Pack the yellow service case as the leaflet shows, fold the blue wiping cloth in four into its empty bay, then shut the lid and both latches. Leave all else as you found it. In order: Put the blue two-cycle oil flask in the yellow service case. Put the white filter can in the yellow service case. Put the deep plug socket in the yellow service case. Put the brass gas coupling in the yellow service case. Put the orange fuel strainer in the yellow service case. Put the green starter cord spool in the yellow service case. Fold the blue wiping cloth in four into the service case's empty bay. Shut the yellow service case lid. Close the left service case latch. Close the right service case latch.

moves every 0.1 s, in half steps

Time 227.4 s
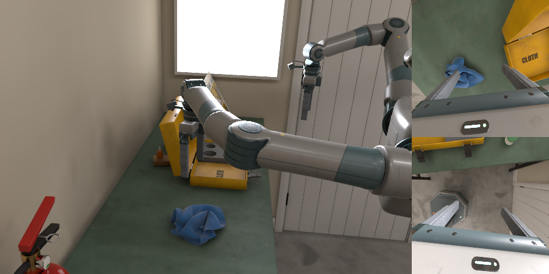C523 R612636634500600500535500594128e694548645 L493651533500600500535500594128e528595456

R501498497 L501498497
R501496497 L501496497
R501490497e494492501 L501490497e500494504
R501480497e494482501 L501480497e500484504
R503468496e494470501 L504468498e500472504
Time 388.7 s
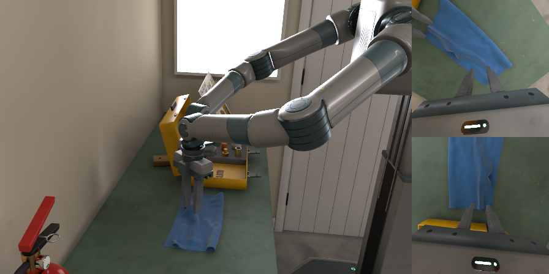C523 R495676547498599490401499515035e554577608 L493667496500600500568500427036e558575445

R505458503
hold
hold
hold
hold
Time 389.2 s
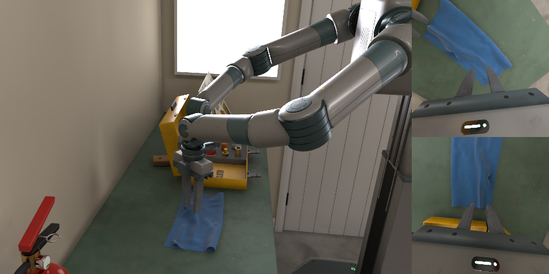C523 R495673547498599490401500515035e552573611 L493667495500600500568500427036e558575445

hold
hold
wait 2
R534488504504526499500 L496494526500514500500
R562478507507554496500 L492488550500530500500
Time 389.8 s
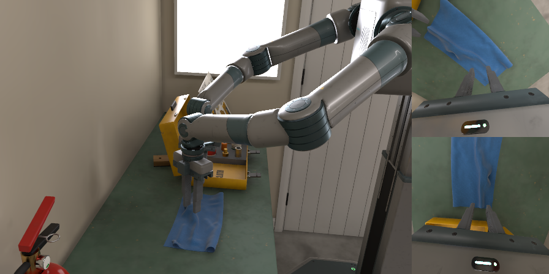C523 R497672547498600491402500521035e552573612 L493667497500600500566500425036e558575445

R589470508511578493500 L486484572500544500500
R598468510513588493500e491478535 L486484580498550501500
R601472507507592496500e492484539 L484488583498552501500
R599478507501592502500e497494550 L485490578499552502500e461494564
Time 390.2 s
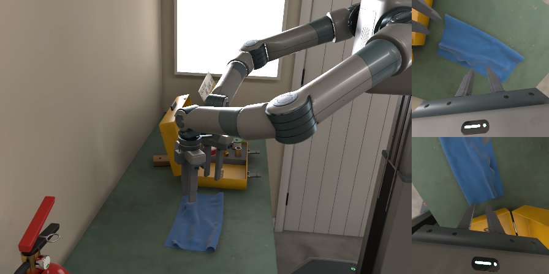C523 R512668548497600497423500564035e550569620 L490665509500600500543500410036e552575453

R594484505493592512500e511526567 L486496572497552503500
R588488506486592518500e521548573 L487498571495552503500
R578492505482592525500 L488502573495552503500
R563494504480590526500 L490504573495550503500
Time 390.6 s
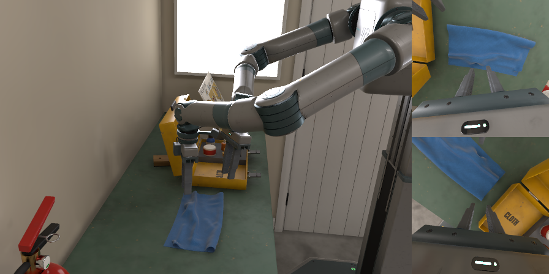C523 R525666549484599495463499593035e552574631 L488665521498600497516498401036e547574462

R539498500481582523500 L495508584495546503500
R513504495486570518500 L499512599497538503500
R479514491492558510500 L506520618499532502500
R449526486497546505500e509524454 L510530627499526502500
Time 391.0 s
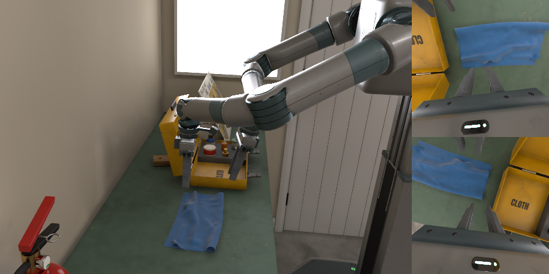C523 R526667548473596496501504600035e556583633 L487668536497600496494496400036e543576474

R441550488499532502500e510524450 L514552610500518500500
R452574490501518502500e516532450 L511574582500510500500
R472588495501510502500e523540461 L510586545
R487588497 L506588521501502502500
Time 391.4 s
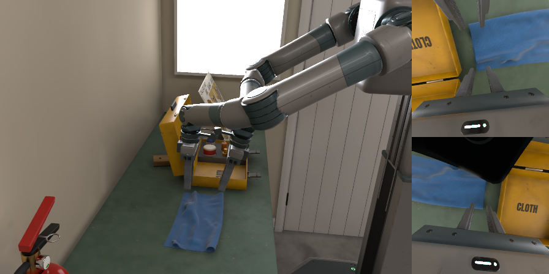C523 R519679546472596500513504599035e558587625 L489680549497600496488496401036e542582489

R498572501 L504570507
R502552501 L504552501
R502530501 L502530501
R502516501500498500497 L502514499500500500496
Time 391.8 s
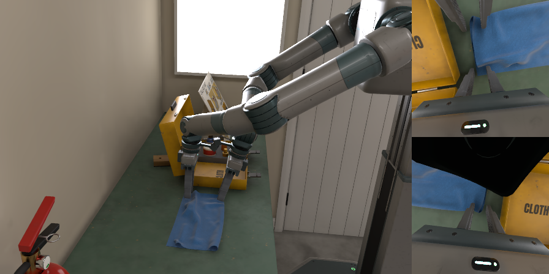C523 R519687546472596500513504599035e561592622 L489688549496600496488496401035e545587494

L502506499
R501506498500500500491 L501506498500500500490
R500504494 L502506493
R500504492500500500490 L502506491500500500490
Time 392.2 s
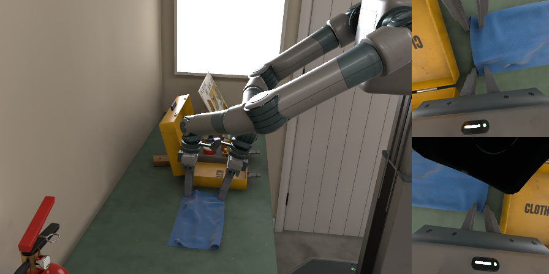C523 R519687545472596499513505599014e561593622 L489688549496600496488495401014e545587495

R499504488 L501506487
R499506488500500500493 L501506487500500500494
R500506485499500498493 L502506483500500500494
R501506487 L502506483
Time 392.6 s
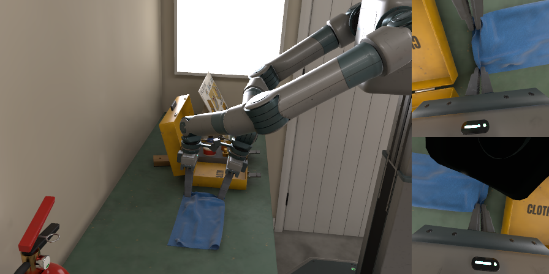C523 R518687543472596499513505599004e562593620 L488688548496600496487495401006e544587493

R501506487 L501506481
R501506489 L500506484
R502506491 L501506487500500500490
R504506493 L501506489
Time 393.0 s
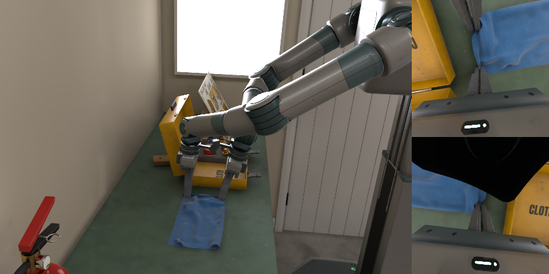C523 R518687542472596499513504599004e562593618 L488688546496600496487496401003e545586492

hold
R503506495
hold
hold
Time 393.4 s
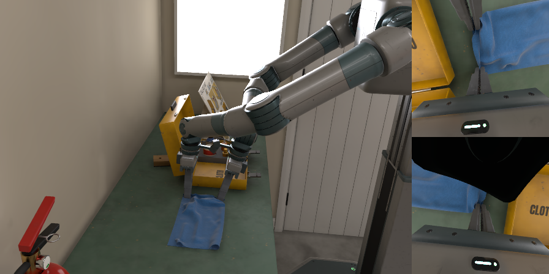C523 R518687541472596499513504599004e562593617 L488688545496600496487496401003e545586491

hold
R504484499502500499500 L503484495
R503462497e486478502 L502462493502500499500
R503438497504500499500e478464502 L503438495504500499500
R503424497504500501495 L503422497506500499500
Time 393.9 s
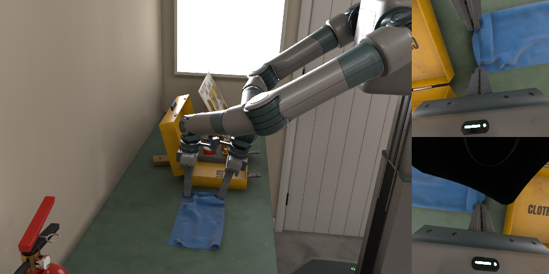C523 R518683541472596500513503599003e560590618 L488684544496600497487496401003e544584487

R506424499506500500500 L504420501506500499500
R504430501 L504426499506500499500
R502450501504500499500 L502448501
L500470500
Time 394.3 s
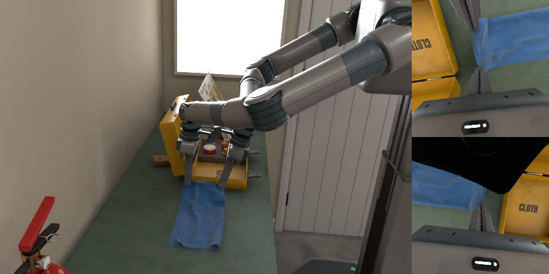C523 R518671541472596503513500599003e557584618 L488672544496600500487500401003e543579481

hold
hold
hold
R506456507 L506456507
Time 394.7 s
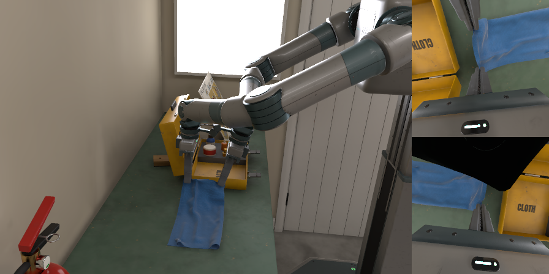C523 R518671541472596503513500599003e557584618 L488671544497600500487500401003e543579481

R509414512e475454525 L509414512
R511374518 L510372516
R513358519 L513356517
R516352521501498498500 L513350519500498500500
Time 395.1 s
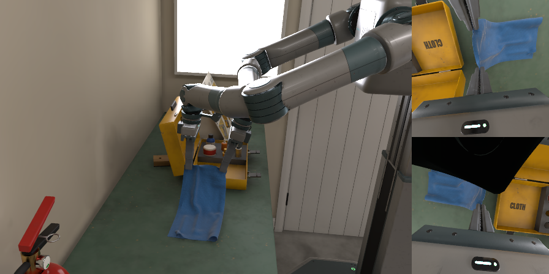C523 R519655543472596503513501599003e552576623 L489655546496600501487500401003e540571477

R516350521e471418530 L515348519
R514350521e474418525 L515348519
R513348519e475414523 L514346521
R514348521e478416520 L514346521
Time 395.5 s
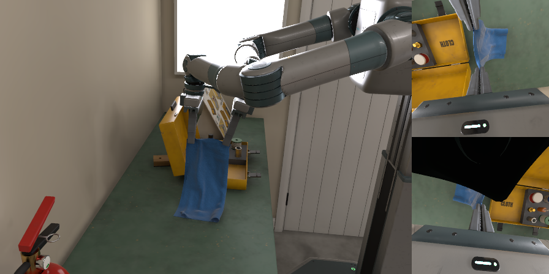C523 R521631545472596503512500599003e548563628 L491631549496600501488500401003e537560475

R514348523e481412521 L514346521
R520352528 L520348528
R527360539e488402532 L527358539
R542394566e495406561 L542390568
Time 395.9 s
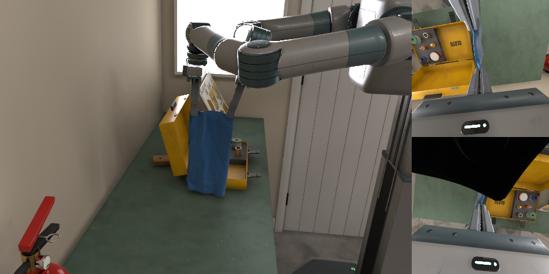C523 R523607549473596503512500599003e545549632 L493608553496600501488500401003e534548477

R555436591e505434592 L557434591
R556504597 L556502597
R546562589 L544560590
R529602581 L529602581
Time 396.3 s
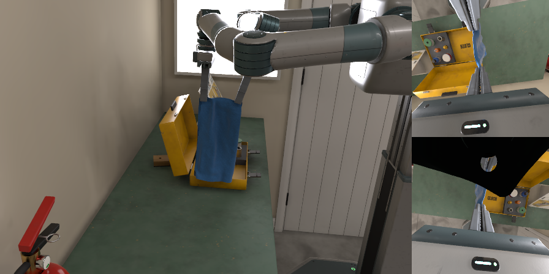C523 R531603563472596503512500599003e546543645 L501603567496600500488500401003e532546487

R519616580 L519616580
R515612591 L515612591
R516602603e548556605 L516602601
R518590609 L516590610
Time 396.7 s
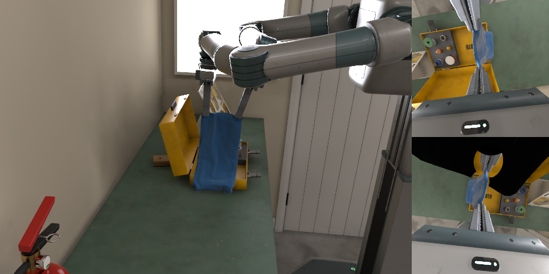C523 R533621577473596503512500599003e552555659 L503621580497600500488500401003e532556500

R517582607e560550604 L518582609
R516574603e565550599 L514574604
R515572599 L513570600
R513570600 L513568598
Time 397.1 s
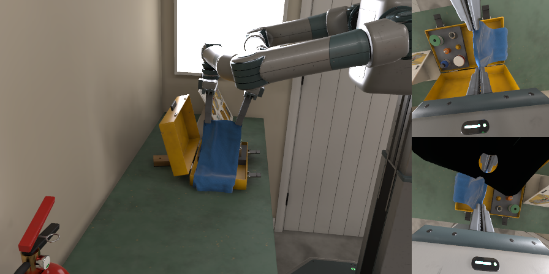C523 R535634594473596503512500599003e562562676 L506634598497600500488500401003e535563517

R513570600 L515568599
R513568600 L515566599
R515566599 L515568599
R514566595e571512575 L514566595
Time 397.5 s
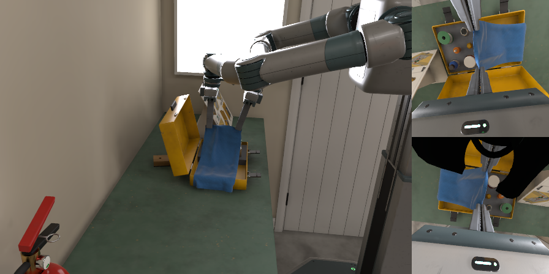C523 R537646611473596503512500599003e574567689 L508646614497600500488500401003e541568535

R513560590e566508565 L512560588
R510544562e544502544 L509542560
R507522533 L506520531
hold
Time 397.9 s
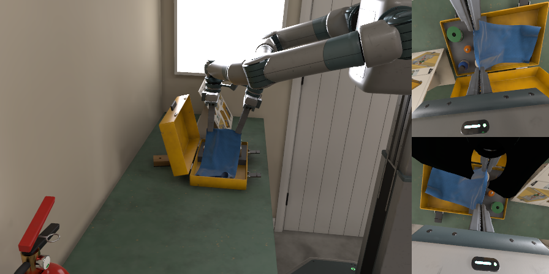C523 R539654623473596503512500599003e582568698 L509654626497600500488500401003e548570550

hold
hold
hold
hold
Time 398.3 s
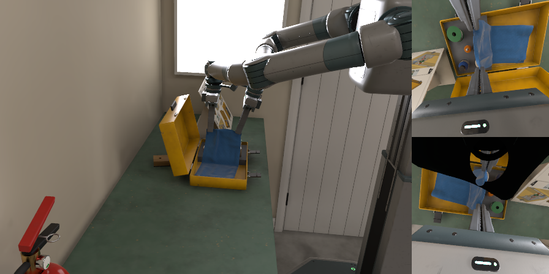C523 R539654623473596503512500599003e583568698 L509654626496600501488500401003e548570550

hold
R501498496
hold
hold
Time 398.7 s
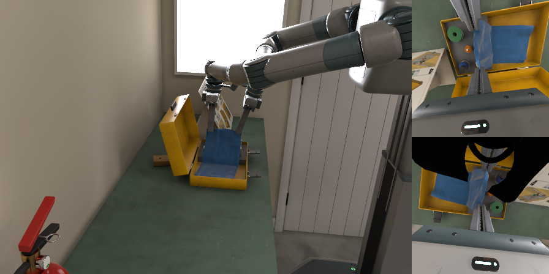C523 R539654623473596503512500599003e582568698 L509654626496600500488500401003e548570550

hold
hold
R500496467500504508500 L499496471502504506500
R495494433502510516500 L496494443502510514500
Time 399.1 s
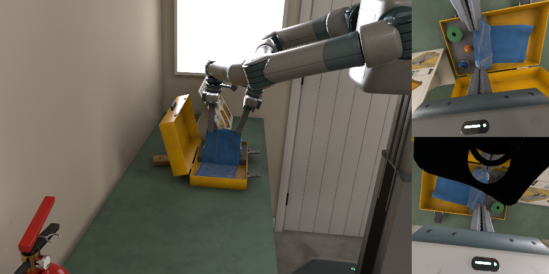C523 R538654621471596503513500599003e582568697 L509654625495600500487500401003e547570549

R491496401504516524500 L491496418503516520500
R486500388505518528500e442562397 L490500405506518521500
R486516388506514521500e445560392 L489516402504514515500
R483532395e452554395 L489532402503508510500
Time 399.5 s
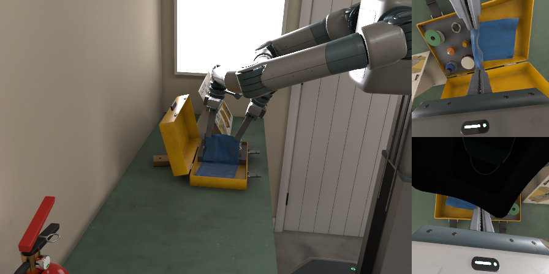C523 R536655604460591509521500598003e574577682 L507655610484599504479500402003e541572529

R485550401e464554400 L488550404
R482560407e474552408 L484562407
R485564417e482548416 L482564416
R487564427e489544426 L487564425
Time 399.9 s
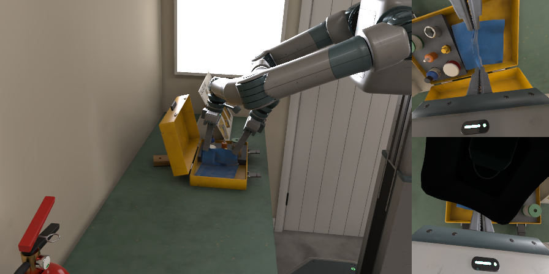C523 R533665590459591510522499597003e568586667 L504665596483598504478500402003e540577516

R489562435e494540436 L487562435
R489562443e497538441 L489562443
R491560449e500534444 L491562449
R492562453e502534446 L491562451
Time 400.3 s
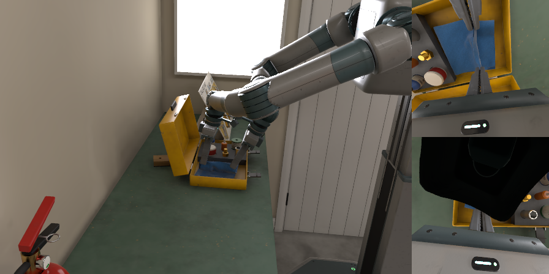C523 R531675580459591510522499598003e568592656 L502675587483598504478500402003e541582509

R492556454e503530450 L492556454
R493550458498500501510e504526453 L494550460500500500510
R496534468 L494534469
R496520476498500501509 L496520476500500500503
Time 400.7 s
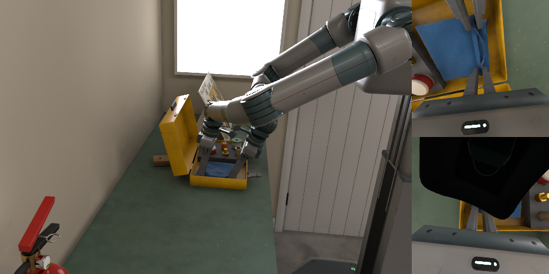C523 R530683574459591509522500597014e568597648 L500683581483599504478500402014e543585505

R495508474 L497510474
R496504468 L495504466
R495502464 L495502464
R496506468 L493504467
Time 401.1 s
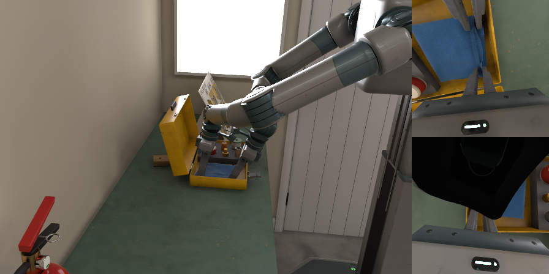C523 R529684569459591509522500598014e568598644 L499684576483599504478500402014e544586502

R496508478 L497508480
R499510490 L499510490
R501506498 L501504498
R502498501500500500504 L502494499498500501504
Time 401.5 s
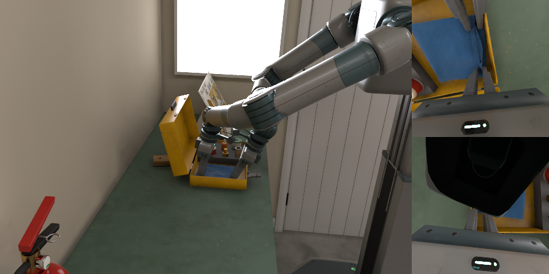C523 R528685567459591509522500598016e568599641 L499685574483599504478500402018e544586500

R503468503e488484509 L502464501
R504434507500500500506e480468520 L503432505500500500504
R503404510e474456525 L503404510
R506398509e474452527 L506398509
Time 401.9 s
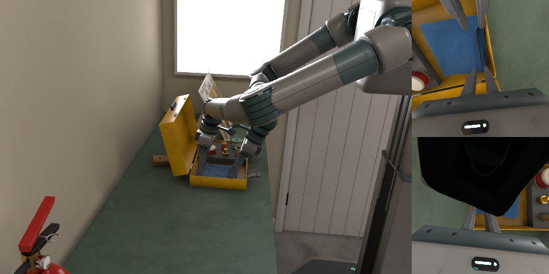C523 R528675568459591509522500598022e566595643 L499675575483598504478500402022e542582498

R504424509 L506424509
hold
L502484501
hold
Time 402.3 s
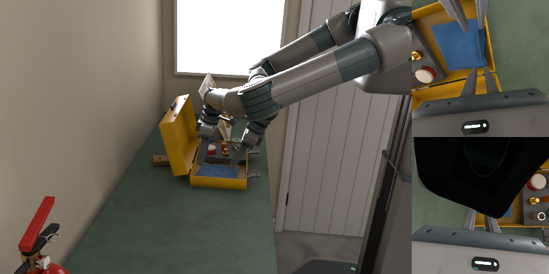C523 R528668569459591509522500598022e563591646 L499668576483599504478500402022e540578497

hold
hold
R507488533 L498486468
R510480570 L496474435
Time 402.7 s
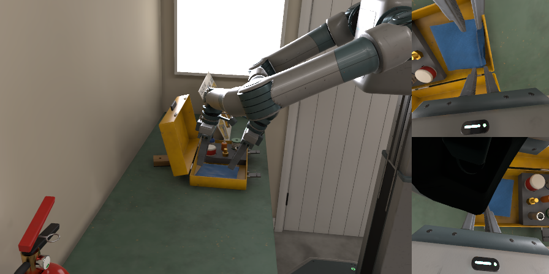C523 R529667571459591509522500598022e563591646 L499667573483599504478500402022e540577496

R512470609e517470607 L495464408
R513460621499500498514e521458621 L498462403500496500505e501470409
R500438612498498492500e513436614 L506466418506478490500
R486416590498496484533e502420595 L513472437511454481506
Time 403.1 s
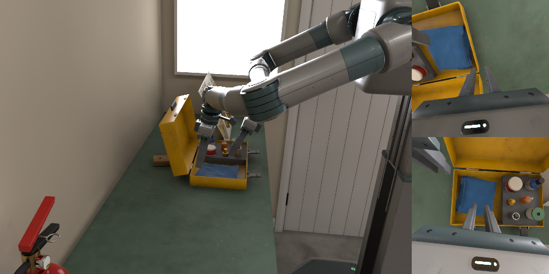C523 R530660589460591508522500598022e566585664 L499662559485599505484502401033e540573481

R466394560496494476500e486406566 L519476452518434473500
R455384534496494470540e473402538 L522480459521424470505
R449376517496492468540e465400517 L525480462523420467500
R448372507496492468540e464404503 L528478466524418467506
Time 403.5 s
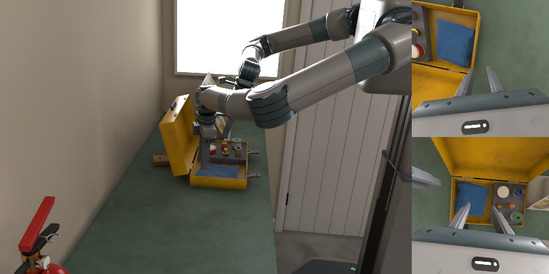C523 R522642596475597505518499598062e563570673 L502659553498599513526513404044e543574472

R448370507494492469530e466406494 L529476468524416467500
R446372508494492469540 L529476468524416467505
R439378514494492469519 L527474470524418467500
R429390520494492469500 L525476471524418465506
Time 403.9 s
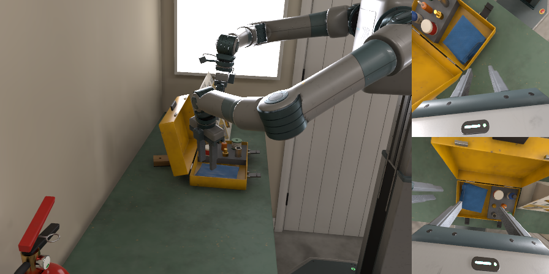C523 R513623597492600501513500599110e558555672 L506655548507596527569516429055e549577461

R409414532 L523474469522418465500
R393438540496498486500 L521476470522418465505
R381464551 L521474470523418467500
R376478555500500500500 L520476472523422469500
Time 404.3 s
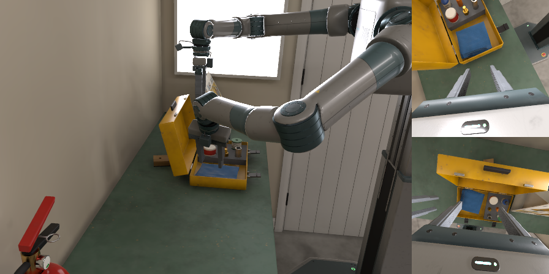C523 R495613604501600499512501599110e554548667 L509651543508590543595506469060e556579450

R377492559 L515480480517442477500
R382498555
R399512547e471490427
R420526533503500503497
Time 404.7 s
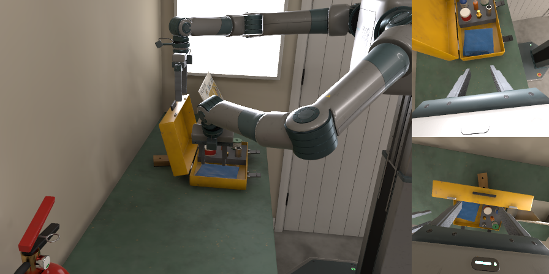C523 R477613611501600499511501599110e550546657 L510649541506587549599500488060e562580443

R443538521
R464544511503500503493
R481546507
R493542504501500502496
